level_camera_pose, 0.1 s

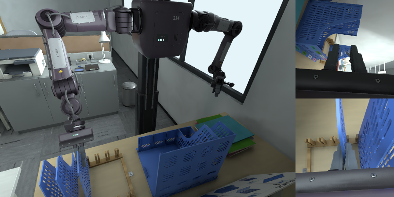R -216 499 344, 25 76 -59, -92 0 -38, 2. L 454 461 835, -39 14 -91, -6 -99 -13, 20. Base. Camera 728, 2 53 85, 100 -4 0
R446625336525576441408500462002 L614615459461514409494401487020 B500500500

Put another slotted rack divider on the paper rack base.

R446623336525576441408500462000
